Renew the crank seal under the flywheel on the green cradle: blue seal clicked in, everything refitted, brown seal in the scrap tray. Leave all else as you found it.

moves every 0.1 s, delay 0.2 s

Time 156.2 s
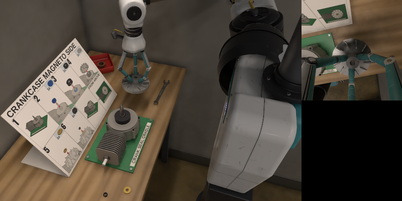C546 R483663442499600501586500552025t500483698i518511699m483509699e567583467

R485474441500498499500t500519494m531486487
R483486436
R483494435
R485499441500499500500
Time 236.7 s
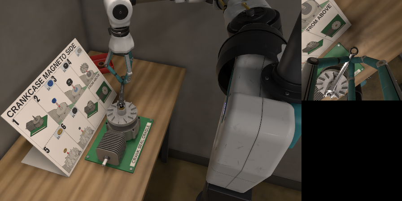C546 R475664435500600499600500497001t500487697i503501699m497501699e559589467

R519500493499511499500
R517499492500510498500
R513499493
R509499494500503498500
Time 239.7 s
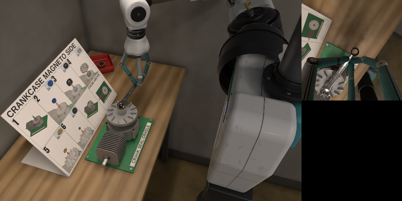C546 R488665432500600498594499467001t500487697i502502699m496501699e569586467

hold
hold
hold
R503498493499501500500
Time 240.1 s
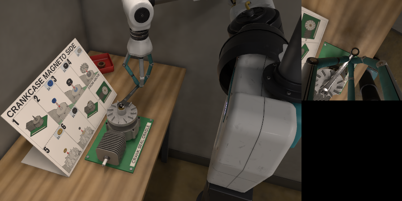C546 R489665431500600499593499464001t500487697i502502699m496501699e570586467

R505498492499502500500
R507498490499503500500
R508498489499503499500
R508498490
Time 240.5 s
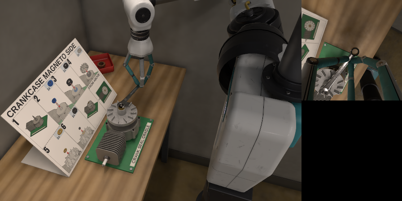C546 R490665431499600499592500460001t500486697i502501699m496500699e571585466

hold
hold
hold
R502497494499500499500
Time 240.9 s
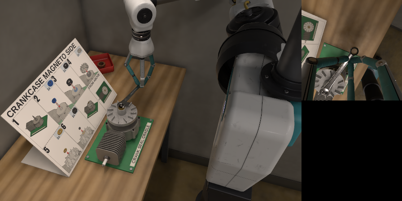C546 R490665430499600499591500458002t500485697i503500699m496499699e572585466

R498496496
R494495499499501498500
R491495501m542478472
R492496500499501499500
R495497499
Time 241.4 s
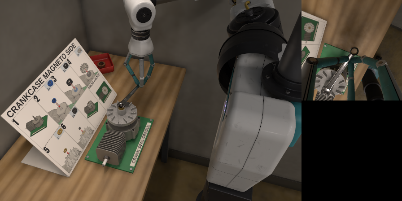C546 R489664431500600499590499457001t500486697i503501699m497501699e569586466

R498498499
R500498501
R500498503
R501498505
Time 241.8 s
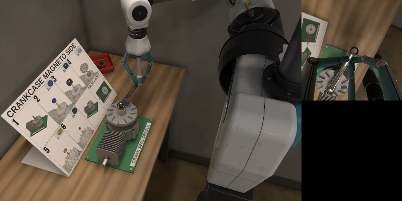C546 R488664431501600498590499456000t500487697i503501699m497501699e569586467

R502499506
R502499507
R502499508
R502498509
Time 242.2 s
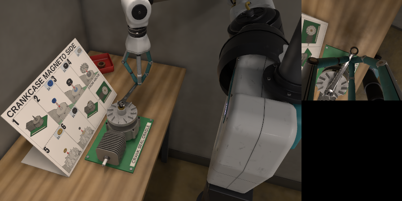C546 R488664433501600498590499456000t500487697i503501699m497502699e570585466

R502497510
R503495511
R503487508
R503480505501499500500
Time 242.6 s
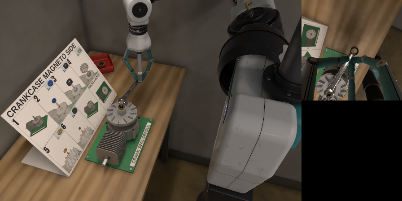C546 R489663438500600498590499456000t500487697i503501699m497502699e572584466

R504476503501494501500
R506477503501488501500
R506484502500479500500
R505490501500471500500
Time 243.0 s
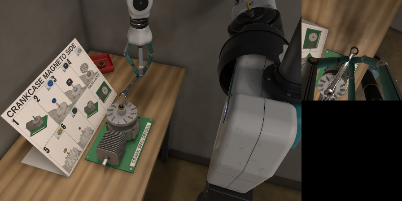C546 R490656440500600499592500462000t500487697i503501699m497502699e575582466

R504495501500466500500
R504497501500464501500
R506498501500464501500
R506498502500463501500
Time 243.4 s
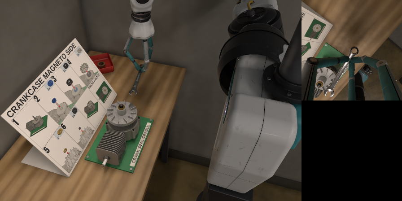C546 R491654441500600499600500493000t500487697i503501699m497502699e576581466

R507498503500463501500
R506498503500463501500
R507498502500464501500
R507499502500464501500
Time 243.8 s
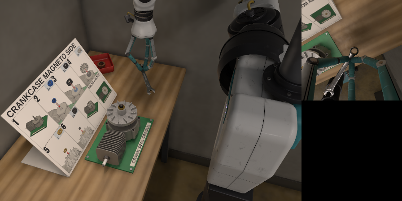C546 R493654442500600499593501536000t500487697i503501699m497502699e579580465

R506499502500464501500
R506500502501463500500
R506500502501463500500
R507500502501463500500
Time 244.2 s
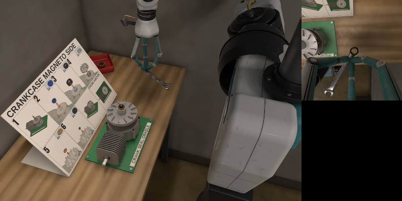C546 R495654443499600498570502572000t500487697i503501699m497502699e582578464

R507500502500464501500
R506500502500464501500
R506500502500464501500e510497498
R506501502500463500500e509498498
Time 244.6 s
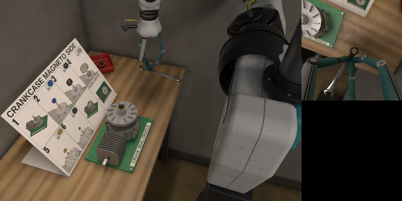C546 R497655445499600499532501595000t500487697i503501699m497502699e584577464

R506501502500463500500e509498498
R506502502500463500500e508498498
R506502501501464500500
R505502501501464500500
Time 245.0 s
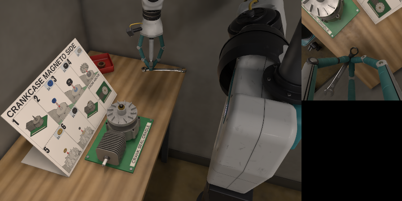C546 R499656446499600499489501599000t500487697i503501699m497502699e587576463

R505502501501464501500
R505503502500463501500
R505504502500463500500
R505504501500463500500
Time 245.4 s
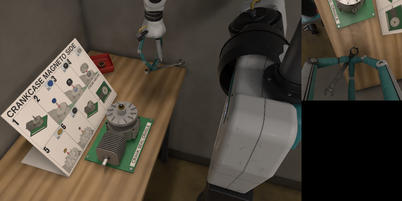C546 R501657447499600499448500585000t500487697i503501699m497502699e589576462

R505505501501464500500
R505507501501465500500
R508518503501472500500
R510533504500480500500
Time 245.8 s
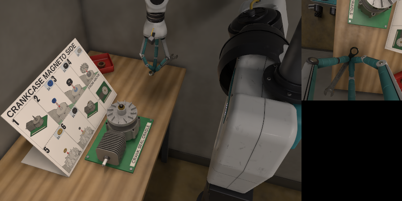C546 R502659448499600499417500555000t500487697i503501699m497502699e590575462

R508548504
R505558502
R502563500
R501562498
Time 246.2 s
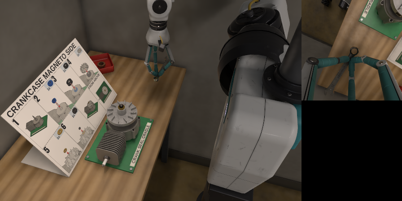C546 R505671450500600499406500535000t500487697i503501699m497502699e589576462

R501555498501500501500
R501546498
R501535498
R501524498
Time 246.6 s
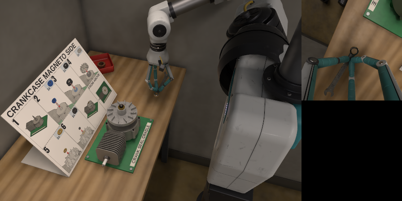C546 R505693450500600499406500535000t500487697i503501699m497502699e584581464

R501513499
Rt500533486i459477472m541477472
R500501499t500524491i470483482m529483482
R500499498t500506499i494497495m505497495
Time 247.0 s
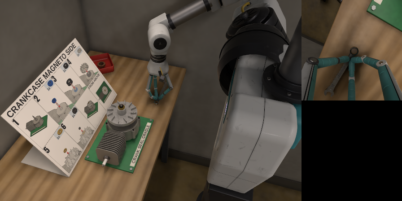C546 R505701450499600499406499535000t500487697i503501699m497502699e581583464

Rt500494502i512507500m487507500
Rt500492503i514508501m486508501
Rt500490503
Rt500492502
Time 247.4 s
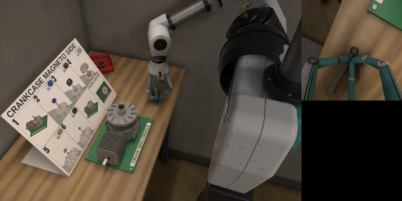C546 R505701450499600499406499535008t500487697i508504698m492504697e581583464

Rt500498500
Rt500501500
Rt500502499
Rt500502500
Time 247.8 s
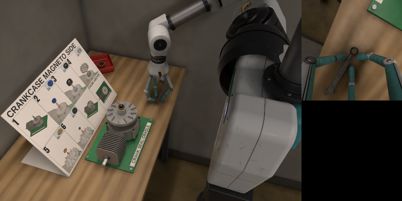C546 R505701450499600499406499535028t500479700i517510700m483510699e581584464

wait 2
R500486499t500495500i505503500m495503500
R501472499t500489500i510506500m490506500
R502457497t500484500i514508500m486508500
R503448494t500484500i514508500m486508500
R505442490503500502500e525482492
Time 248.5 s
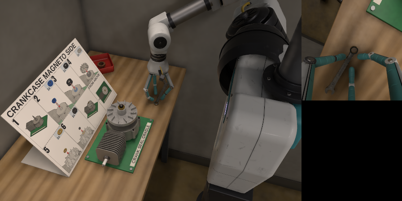C546 R505696450499600499406499535043t500472700i524514700m476514700e584581464

R508439487506500503500m495503500
R509442485507500504500
R510448485507500503500
R508458488505500502500
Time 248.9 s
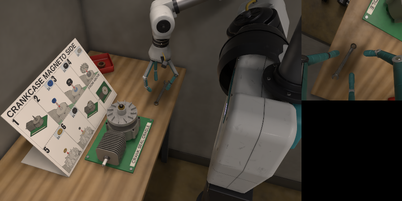C546 R507674447495600505406494535069t500459700i535520700m465520700e593574460

R506468490504500501500
R504480493502500501500
hold
hold
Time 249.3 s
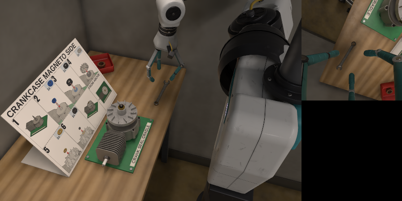C546 R509663444493599510407490534070t500459700i535520700m465520700e598571458

hold
hold
hold
hold
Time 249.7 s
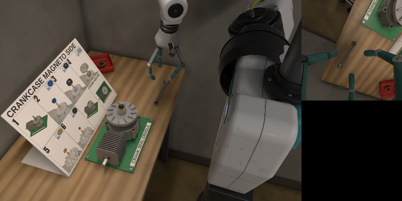C546 R509661444493599510407490534070t500459700i535520700m465520700e598571458

hold
hold
hold
hold
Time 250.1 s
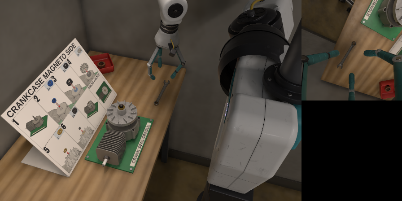C546 R509661444493599510407490534070t500459700i535520700m465520700e598571458

hold
hold
hold
hold
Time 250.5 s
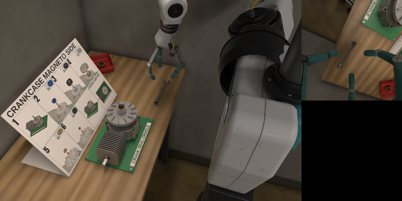C546 R509661444493599510407490534070t500459700i535520700m465520700e598571458

done
